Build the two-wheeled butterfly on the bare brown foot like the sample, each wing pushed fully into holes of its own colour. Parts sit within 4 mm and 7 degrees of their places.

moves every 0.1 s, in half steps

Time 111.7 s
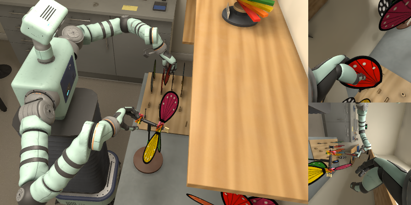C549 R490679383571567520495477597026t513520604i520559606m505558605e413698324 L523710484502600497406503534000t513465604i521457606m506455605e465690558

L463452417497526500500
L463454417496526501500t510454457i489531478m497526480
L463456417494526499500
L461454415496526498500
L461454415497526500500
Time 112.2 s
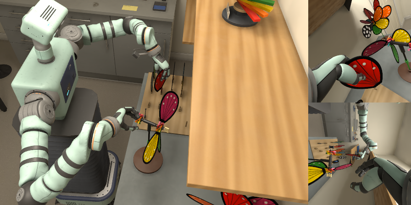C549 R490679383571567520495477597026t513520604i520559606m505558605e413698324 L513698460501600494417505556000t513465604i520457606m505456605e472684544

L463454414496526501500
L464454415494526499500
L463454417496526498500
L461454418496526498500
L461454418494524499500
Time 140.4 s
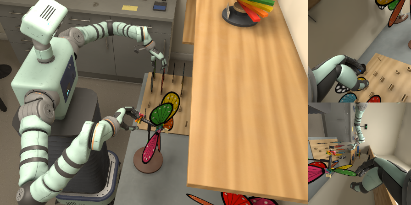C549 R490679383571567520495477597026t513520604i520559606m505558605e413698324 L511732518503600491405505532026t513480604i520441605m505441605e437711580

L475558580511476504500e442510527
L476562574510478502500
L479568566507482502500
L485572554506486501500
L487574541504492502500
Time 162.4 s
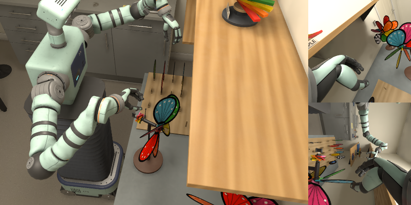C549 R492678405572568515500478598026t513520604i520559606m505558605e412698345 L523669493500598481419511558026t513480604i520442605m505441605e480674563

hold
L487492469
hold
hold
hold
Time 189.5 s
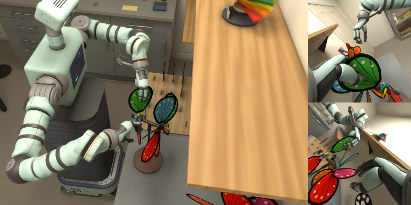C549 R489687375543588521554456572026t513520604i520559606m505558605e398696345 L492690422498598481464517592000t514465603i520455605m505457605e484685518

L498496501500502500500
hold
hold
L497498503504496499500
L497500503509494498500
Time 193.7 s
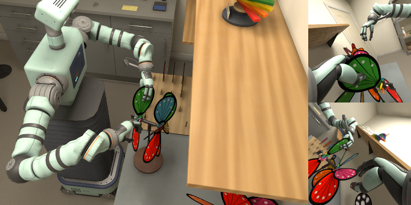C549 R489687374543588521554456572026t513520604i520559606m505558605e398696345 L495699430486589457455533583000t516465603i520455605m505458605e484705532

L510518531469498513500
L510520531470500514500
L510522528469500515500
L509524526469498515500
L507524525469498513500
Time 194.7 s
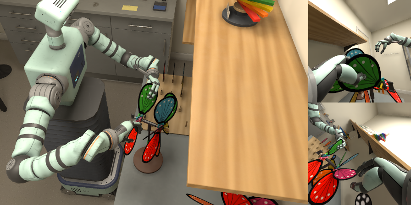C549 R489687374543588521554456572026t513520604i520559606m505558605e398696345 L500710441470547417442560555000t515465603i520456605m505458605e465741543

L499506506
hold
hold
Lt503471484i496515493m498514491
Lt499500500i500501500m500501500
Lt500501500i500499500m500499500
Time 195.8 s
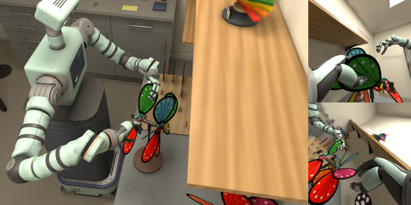C549 R489687374543588521554456572026t513520604i520559606m505558605e398696345 L500711442470544416441561553010t515472604i520448605m506450605e464743543

Lt498511501i500491501m500489501
Lt499506500
Li500499500
Lt499500500
L498496504
L499494506
L500492510
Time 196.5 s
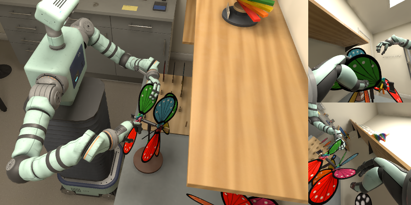C549 R489687374543588521554456572026t513520604i520559606m505558605e398696345 L500711442470544416441561553026t513480604i520442605m506442606e464743543

L503490516
L507484525
L512476537
L517470546e508488522
L520468553
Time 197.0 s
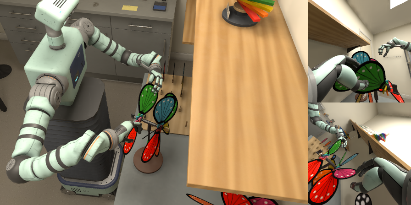C549 R489687374543588521554456572026t513520604i520559606m505558605e398696345 L504706450470544416441561553026t513480604i520442605m506442606e465740548

L523468559
L526468569503498500500
L532482580510492502500
L534506589518486503500
L534524591525482503500
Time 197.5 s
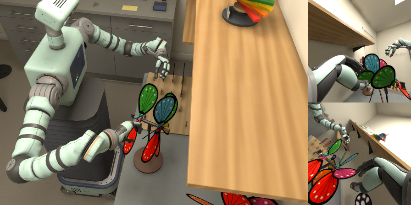C549 R489687374543588521554456572026t513520604i520559606m505558605e398696345 L512702470474550418437556554026t513480604i520442605m506442606e467733562

L535532590528478503500
L537536589529478504500e483476561
L537538589529478504500
L537538589529476504500
L537538589531476503500
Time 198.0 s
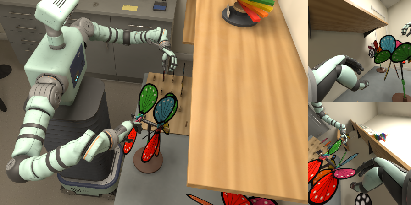C549 R489687374543588521554456572026t513520604i520559606m505558605e398696345 L524713495488571430424539552026t513480604i520442605m506442606e462726580

L537538589531478503500
L535538587529478504500
L535538587529478504500
L537536589531478503500
L535536587531478503500e493482516
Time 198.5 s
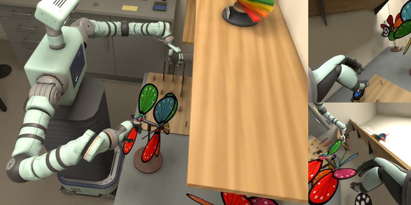C549 R489687375543588521554456572026t513520604i520559606m505558605e398696345 L535725520498588452412522543026t513480604i520442605m506442606e458718590

L537538586531476503500
L537540586531476503500
L537538586531478503500
L537538586529478504500
L537540586529476504500
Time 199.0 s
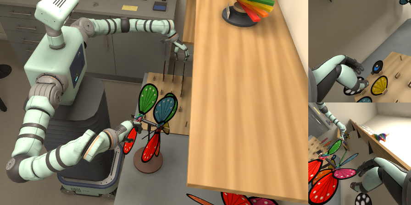C549 R489687375543588521554456572026t513520604i520559606m505558605e398696345 L546737545502598478404508527026t513480604i520442605m506442606e458714592

L536544582528478503500
L534552576527482501500
L528562562520486499500
L522570546513492500500
L515568534507496499500
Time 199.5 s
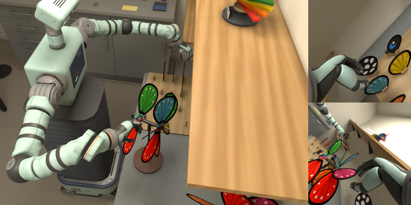C549 R489687375543588521554456572026t513520604i520559606m505558605e398696345 L555753564501600499401501513026t513480604i520442605m506442606e461716589

L508556519503498500500
L502536509
hold
L497500500
hold
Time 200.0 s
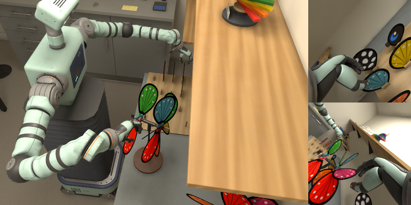C549 R489687375543588521554456572026t513520604i520559606m505558605e397696345 L556762567501600500401501512026t513480604i520442605m506442606e461719587

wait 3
L500496500
hold
hold
L497498500
hold
L498502501t500498500i500502500m500504499
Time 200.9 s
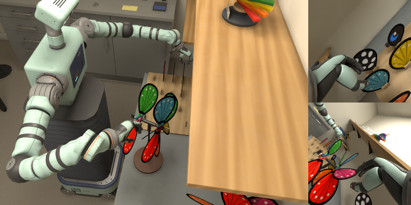C549 R489687375543588521554456572026t513520604i520559606m505558605e398696345 L556762567501600500401501512026t513480604i520442605m506442606e461719586

L498518501t500496500i500505500m500506499
L497540500t500496500m500505500
L497560500t500496500i500505500m500504500
L498572501t500497500i500505500m500504500
L498562501t500497500i500505500m500505500
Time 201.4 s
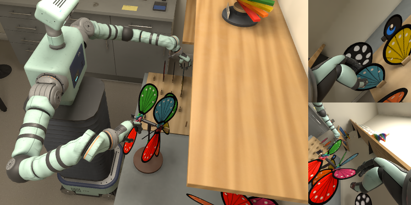C549 R489687375543588521554456572026t513520604i520559606m505558605e398696345 L556775567501600500401501512014t513475604i520448605m506449605e461724583

L498544501t500497500i500505500m500505500
L498520501t500496500i500505500m500505500
L497504500t500496500i500505500m500505500
Lt500496500i500506500m500505500
Lt500496500
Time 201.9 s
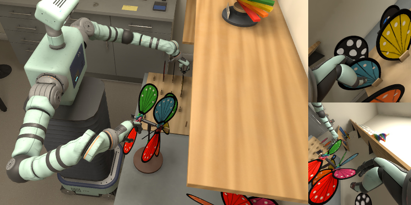C549 R489687375543588521554456572026t513520604i520559606m505558605e397696345 L556782567501600500401501512002t513471604i521455606m506456605e461726581

Lt500499500i499502499m500501499
Lt502479491i496511495m498510494
Lt506460474i493520488m497519486
Lt510452457i492526482m498525480
L498494501i492525481
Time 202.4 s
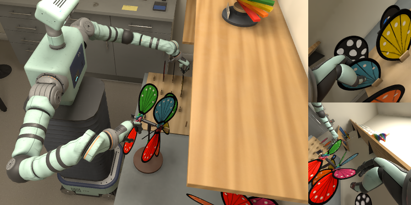C549 R489687375543588521554456572026t513520604i520559606m505558605e398696345 L556782567501600500401501512000t513468604i520459605m504459604e461726581

L498478501t510453458i491527482m497525481
L496460501i491527481
L496446501m497525480
L497430500
L497412500
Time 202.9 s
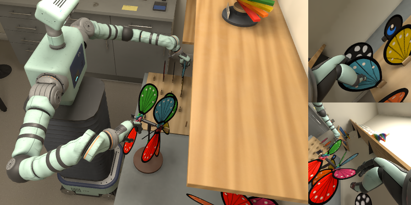C549 R489687375543588521554456572026t513520604i520559606m505558605e397696345 L556771567502600500401501512000t514467603i520458605m505459604e461722584

L497398500
L498392501
L497390500
L492392494
L487396485499502498500
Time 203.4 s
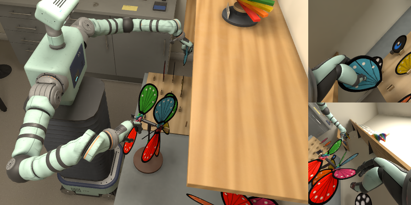C549 R489687375543588521554456572026t513520604i520559606m505558605e398696345 L556745567501600500401501512000t514467603i520458605m505459604e462710590

L479400471499506498500
L470408457498510501500
L462422441498514501500
L454436429497516500500
L450452420497516500500
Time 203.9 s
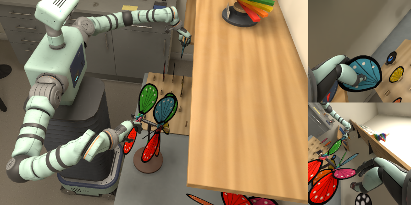C549 R489687375543588521554456572026t513520604i520559606m505558605e398696345 L547719553502600499403503522000t514467603i520458605m505459604e463701592

L446464415497518500500t508454459m497524481
L445470414497520500500
L445472411497520500500
L445474411497520500500
L443476412496520501500
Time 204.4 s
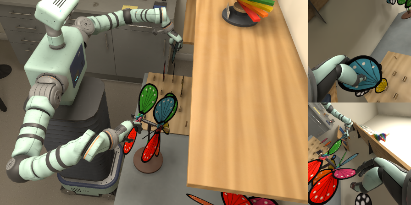C549 R489687375543588521554456572026t513520604i520559606m505558605e398696345 L533711528504600498408504539000t514467603i520458605m505459604e465697590

L443476412496518501500
L445474411497518500500e529490469
L445472411497520500500e532490461
L443474412497520500500e533486458
L443474412497520500500e533482455
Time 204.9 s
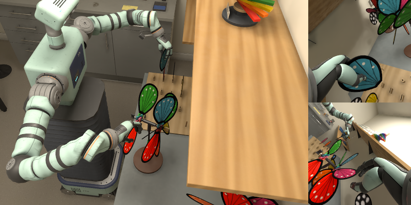C549 R489687374543588521554456572026t513520604i520559606m505558605e398696345 L518704504504600495416505554000t514467603i520458605m505459604e473693581

L443474412497520500500e533482449
L445472414497518500500t507454460e533480442
L443472415497518500500e532480438
L444472416497518500500e529480435
L446474415497520500500
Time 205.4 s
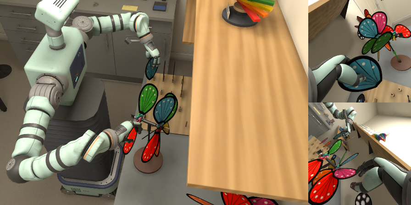C549 R489687374543588521554456572026t513520604i520559606m505558605e398696345 L504698481503600494426507567000t514467603i520458605m505459604e482687565

L446472415497520500500
L443472415497518500500
L443472415497518500500e514478419
L444472416497518500500e510484417
L443474415496520498500
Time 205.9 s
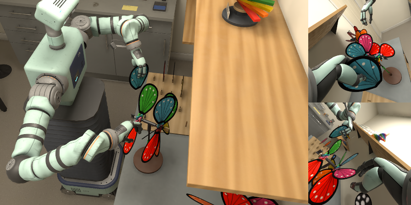C549 R489687374543588521554456572026t513520604i520559606m505558605e398696345 L487690454502600492440508580000t513467603i520458605m505459604e486679543

L443474415496520498500
L444472416497518500500
L447472417497518500500e487484415
L459478415496518498500e483498413
L478486420496518498500e480492426
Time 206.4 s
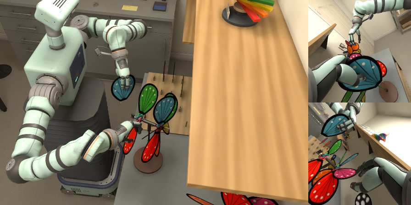C549 R489687374543588521554456572026t513520604i520559606m505558605e398696345 L473684430501600490456509589000t513467603i520458605m505459604e483674519

L514500442496514498500e488498460
L549512468497508500500
L566520490
L568522501
L555518504
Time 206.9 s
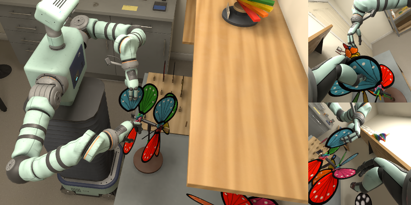C549 R489687374543588521554456572026t513520604i520559606m505558605e398696345 L485688420500599489462510592000t513467603i520458605m505459604e482677514

L540512501
L520506502
hold
L498496504
L498496504499500498500
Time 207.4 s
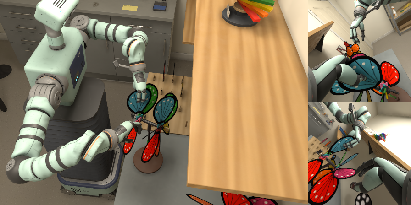C549 R489687374543588521554456572026t513520604i520559606m505558605e398696345 L491690420501599489462510592000t513467603i520458605m505459604e482680514

Lt506454460i491527482
hold
hold
hold
hold
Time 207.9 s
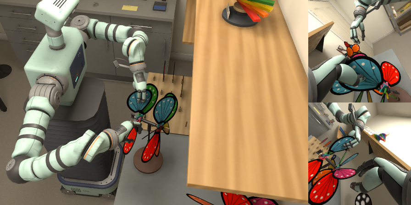C549 R489687374543588521554456572026t513520604i520559606m505558605e398696345 L491690420501599489462511592000t512467603i520458605m505458605e482680514

L495496504
hold
hold
hold
L498498504499494498500t508455461m496526479
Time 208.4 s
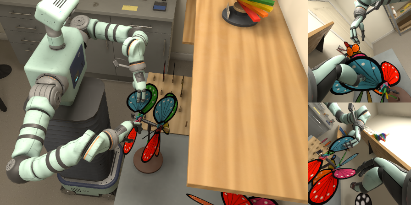C549 R489687374543588521554456572026t513520604i520559606m505558605e398696345 L491690420501599488462511592000t512467603i520458605m505458605e482680514

L497498505499488496500
L498498507498482494500
L498498507496480493500
L497500505496482493500
L498500504496486495500
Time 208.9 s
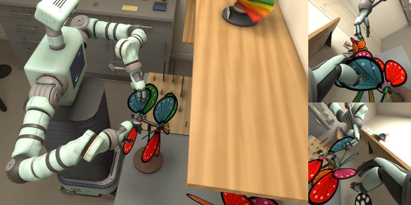C549 R489687374543588521554456572026t513520604i520559606m505558605e398696345 L491691421509599487448516584000t512467603i520458605m505458605e483678516

L498502504
L498506504
hold
L497498503
L497496503502500499500
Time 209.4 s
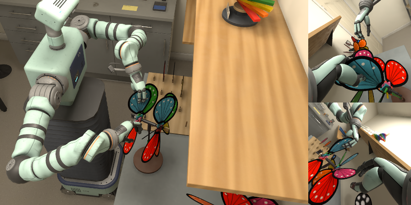C549 R489687374543588521554456572026t513520604i520559606m505558605e398696345 L491692421509599486447517583000t512467603i520458605m505458605e483679516

hold
L497496503500500500500
hold
L497498503
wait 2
L498498501
L498502501
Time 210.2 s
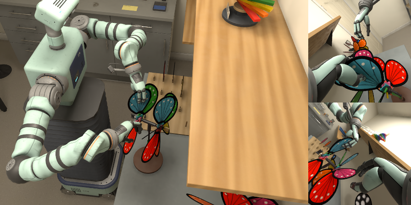C549 R489687374543588521554456572026t513520604i520559606m505558605e398696345 L491692421510599487447516583000t512467603i520458605m505458605e483678516

L498506501
L497508503
L497510503
L498510504
L498506504
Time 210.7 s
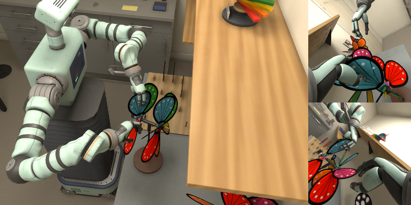C549 R489687374543588521554456572026t513520604i520559606m505558605e398696345 L491695421510599487447516583000t512467603i520458605m505458605e483680516

hold
hold
hold
L499498506496500501500t508455462m496526478
L500500510491498502500
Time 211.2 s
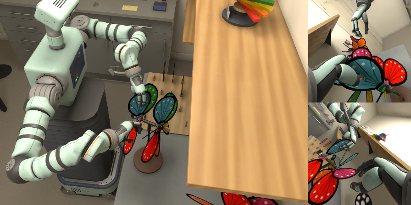C549 R489687374543588521554456572026t513520604i520559606m505558605e398696345 L491696421509599486447517583000t512467603i520458605m505458605e483681517

L500508510
L499514508497500503500
L500518503
L502522499
L503522497
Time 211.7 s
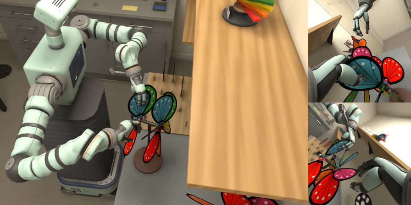C549 R488687375543588521554456572026t513520604i520559606m505558605e398696345 L491698422508598482446520582000t513467603i520458605m505458605e484684519

L504516499t510454459i491527481m496525479
L506506501
L507496502498500501500
L508496509491500505500
L509500521482500507500
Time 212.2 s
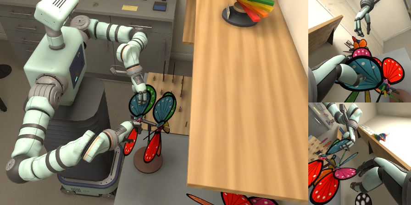C549 R489687374543588521554456572026t513520604i520559606m505558605e398696345 L492697422506598479446521581000t514467603i520458605m505459605e484685521

L510504528476500509500
L510506531475498510500
L507506525479498509500
L504504515485500507500
L501502507
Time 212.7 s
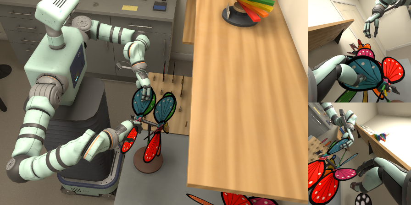C549 R489687375543588521554456572026t513520604i520559606m505558605e398696345 L494698428499592462443531576000t514467603i520458605m505459605e486696531

hold
hold
hold
Lt506461472i493522487m497520485
L500498503t501484494i498508497m499508496
Lt500501500i500499500m500499500
